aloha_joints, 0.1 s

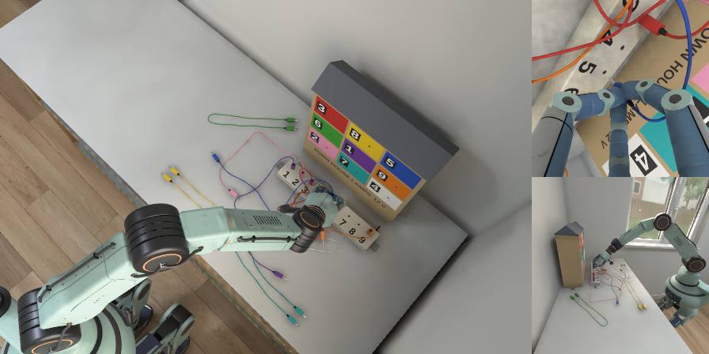R joints 36 36 86 74 32 -96, 609 -329 71, 70 2 -72, 72 2 70, 1, tips 0 -4 143, 11 3 145, -10 4 145. Torso joints 166. Base. Camera 143 -432 1284, 31 21 -92, 58 -81 1
[0.633, 0.633, 1.493, 1.295, 0.552, -1.677, 0.01, 0.000, -0.004, 0.143, 0.011, 0.003, 0.145, -0.010, 0.004, 0.145, 0.166, 0.000, 0.000, 0.000]

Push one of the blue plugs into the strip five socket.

[0.628, 0.634, 1.487, 1.266, 0.546, -1.648, 0.02, 0.000, 0.000, 0.141, -0.013, -0.003, 0.131, 0.014, -0.002, 0.130, 0.166, 0.000, 0.000, 0.000]
